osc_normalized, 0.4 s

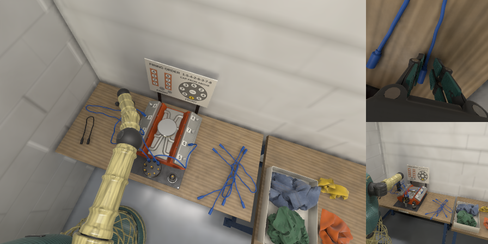R 970 -181 25, 0 0 -100, 99 -12 0, 24. Base. Camera 323 -510 1303, 40 -6 -91, 0 -100 6

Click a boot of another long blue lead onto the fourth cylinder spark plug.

[0.000, -0.002, -0.030, 0.000, 0.000, 0.000, 0.56, 0.000, 0.000, 0.000]
